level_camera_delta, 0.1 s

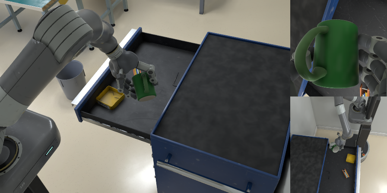R -87 868 865, 46 88 -9, -89 46 4, 70, tips 0 -51 176, 30 40 178, 0 42 178, -30 38 178. Camera 1062, -6 73 68, 100 9 0

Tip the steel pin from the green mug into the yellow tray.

R473510517487478511485t500532494i500482497m500482497r500483497
